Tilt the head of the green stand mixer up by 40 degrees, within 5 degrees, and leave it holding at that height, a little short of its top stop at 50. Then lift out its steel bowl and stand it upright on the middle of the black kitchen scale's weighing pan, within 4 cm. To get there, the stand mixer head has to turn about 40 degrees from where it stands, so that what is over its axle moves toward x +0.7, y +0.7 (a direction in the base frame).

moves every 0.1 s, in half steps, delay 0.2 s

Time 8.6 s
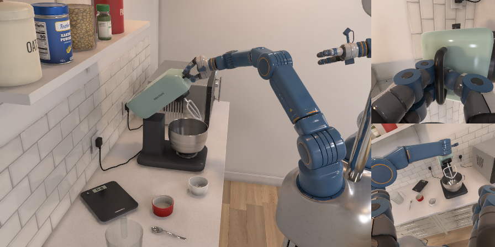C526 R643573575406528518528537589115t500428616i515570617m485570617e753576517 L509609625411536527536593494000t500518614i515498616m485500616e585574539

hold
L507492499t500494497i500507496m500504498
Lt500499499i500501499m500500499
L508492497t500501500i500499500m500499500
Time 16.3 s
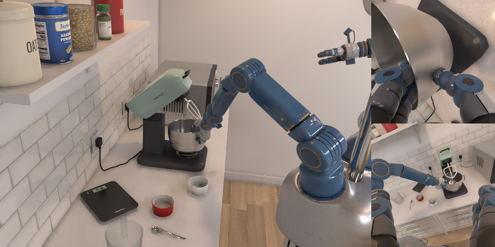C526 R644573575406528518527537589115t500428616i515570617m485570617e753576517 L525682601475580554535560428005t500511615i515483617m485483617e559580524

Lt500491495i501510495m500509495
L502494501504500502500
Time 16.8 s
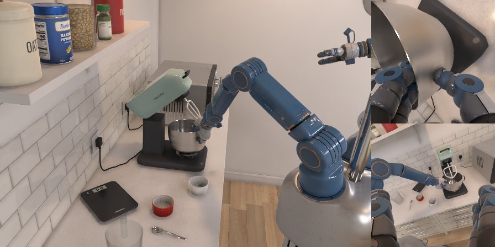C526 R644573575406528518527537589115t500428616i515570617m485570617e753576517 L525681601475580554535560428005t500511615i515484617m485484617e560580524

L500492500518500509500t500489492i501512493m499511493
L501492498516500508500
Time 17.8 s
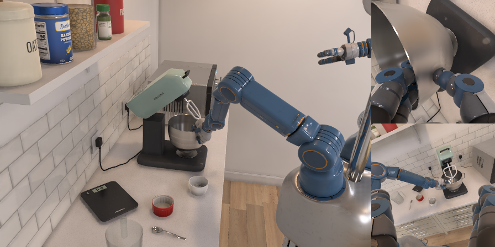C526 R643573575406528518527537589115t500428616i515570617m485570617e753576517 L525681601470572563531569435004t500511615i515484617m485484617e548586513

L500494433502482501500
L495492417502478501500
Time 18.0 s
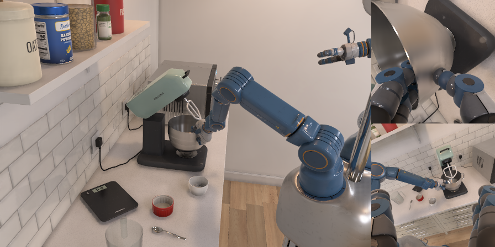C526 R643573575406528518527537589115t500428616i515570617m485570617e753576517 L525681599469572562532569436004t500511615i515484617m485484617e547586512

L490490408504476502500e489482445
L481486403504472502500e495478444
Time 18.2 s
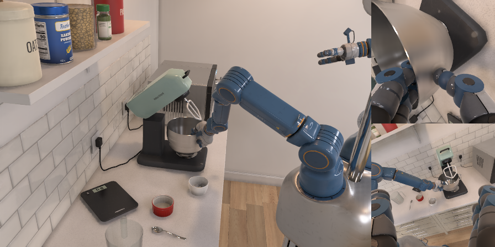C526 R643573575406528518527537589115t500428616i515570617m485570617e753576517 L525681591465573559537569438004t500511615i515484617m485484617e546584507

L472482405504472502500e497478443
L463482408503472504500e500478446
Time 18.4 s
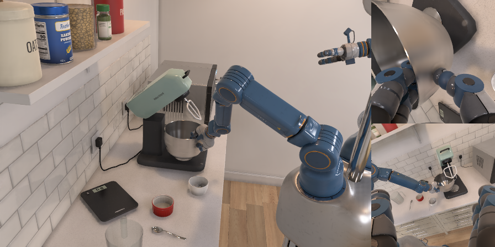C526 R643573575406528518527537589115t500428616i515570617m485570617e753576517 L524681584461573557541569440004t500511615i515484617m485484617e545581501

L455484410503470504500e502482452
L445488414504470502500e502488456
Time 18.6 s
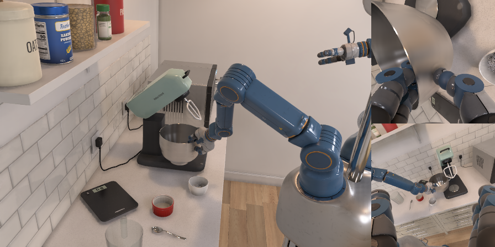C526 R643573575406528518527537589115t500428616i515570617m485570617e753576517 L521679571454573551549569446004t500511615i515484617m485484617e545578495

L438492419503470504500e500494464
L429496427503470504500e498498472
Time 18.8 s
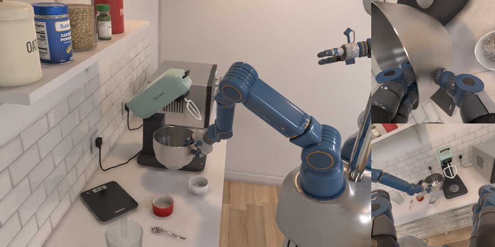C526 R643573575406528518527537589115t500428616i515570617m485570617e753576517 L516677561449573546554569452004t500511615i515484617m485484617e545576490

L424496433503470504500
L419494439502470505500
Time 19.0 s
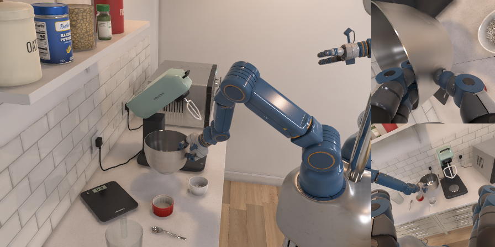C526 R644573575406528518527537589115t500428616i515570617m485570617e753576517 L511677554445573542558569457004t500511615i515484617m485484617e546574486

L418496445502472505500
L415498451503472504500
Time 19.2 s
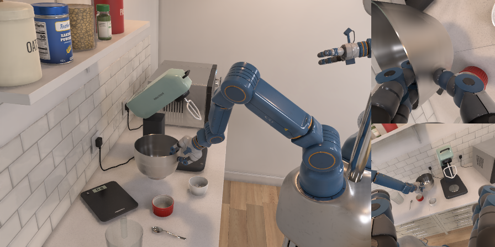C526 R644573575406528518527537589115t500428616i515570617m485570617e753576517 L503677546441573535563569464004t500511615i515484617m485484617e546574483

L415500455503474504500
L419506461500476504500
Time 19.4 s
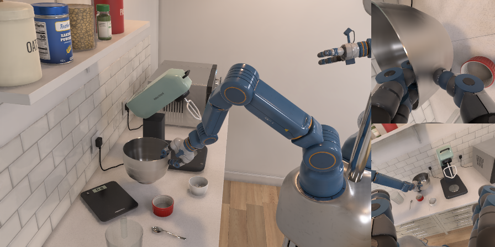C526 R643573575406528518527537589115t500428616i515570617m485570617e753576517 L494677540437572528566569471004t500511615i515484617m485484617e545575482

L424514469500478504500
L436518477500480504500
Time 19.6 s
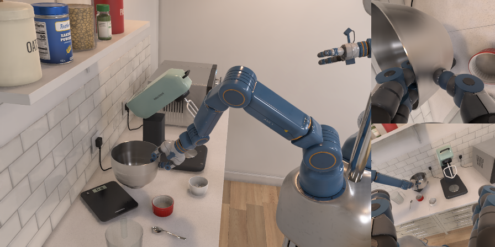C526 R643573575406528518527537589115t500428616i515570617m485570617e753576517 L484677535434572522569569479004t500511615i515484617m485484617e543577482

L445522481500484504500i501513491m499512492e483536521
L457524487502488505500
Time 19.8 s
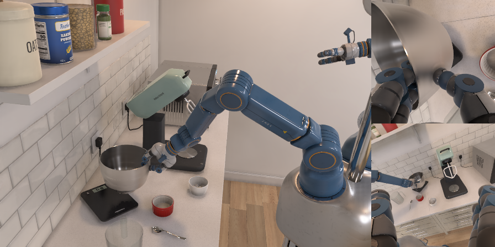C526 R643573575406528518528537589115t500428616i515570617m485570617e753576517 L473680530432572514571569486004t500511615i515484617m485484617e541581484

L467522490502490505500
L479522492
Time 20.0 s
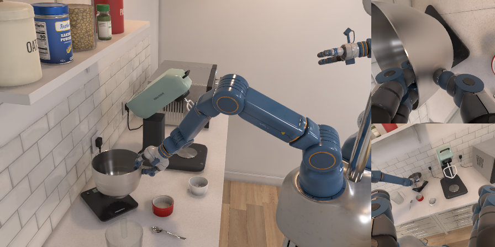C526 R643573575406528518528537589115t500428616i515570617m485570617e753576517 L468682528432573510572569490004t500511615i515484617m485484617e539585486

L488520496500498504500
L496518500500498504500
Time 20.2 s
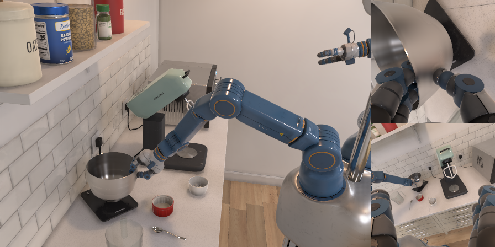C526 R643573575406528518528537589115t500428616i515570617m485570617e753576517 L462686527431572507572569494004t500511615i515485617m485485617e538589488

L500514500
L502510501
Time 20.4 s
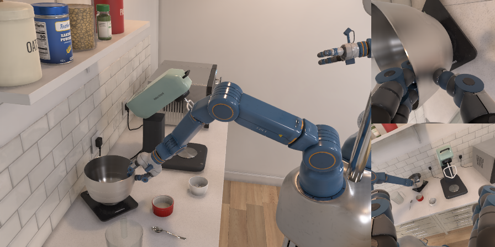C526 R643573575406528518528537589115t500428616i515570617m485570617e753576517 L461689526431572506572569494004t500511615i515485617m485485617e537592488

L500502500
hold
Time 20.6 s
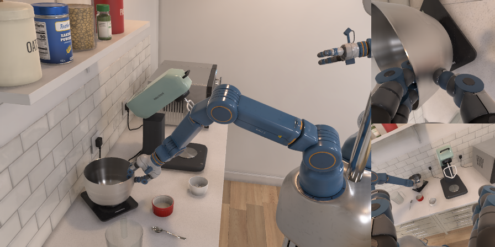C526 R643573575406528518527537589115t500428616i515570617m485570617e753576517 L461691526431572506572569495004t500511615i515485617m485485617e536594488

L502498501
L502498501500500504500
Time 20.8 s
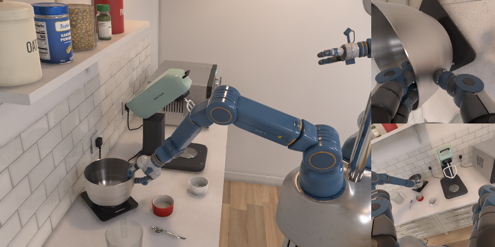C526 R643573575406528518527537589115t500428616i515570617m485570617e753576517 L460692526431572506572569495004t500511614i515485616m485485616e536594488

hold
hold
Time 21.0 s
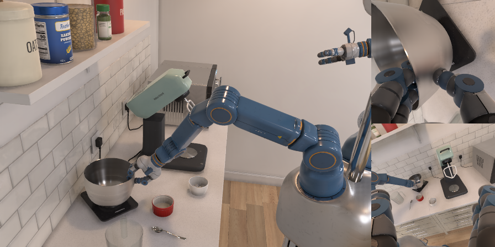C526 R643573575406528518527537589115t500428616i515570617m485570617e753576517 L461692526431572506572569495004t500511614i515485616m485485616e536594488

L498500499499500502500t500491495i501510494m499509495
Lt500497498i500504498m500503498
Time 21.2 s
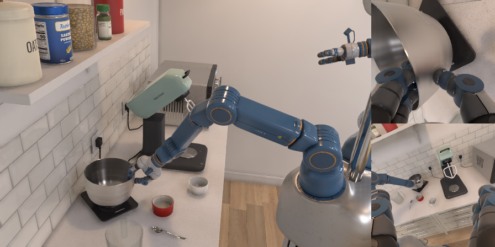C526 R644573575406528518527537589115t500428616i515570617m485570617e753576517 L461692526431572506572570495004t500511614i515485616m485485616e536595488

Lt500501500i500499500m500499500
L500500500t500502500i500499500m500499500
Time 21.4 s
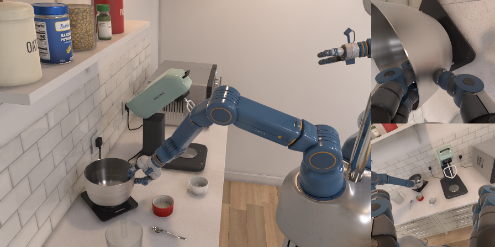C526 R644573575406528518527537589115t500428616i515570617m485570617e753576517 L461692526431572506572569495003t500511614i515485616m485485616e536595488

Lt500503500i500498500m500499500
Lt500503500i500498499m500498499
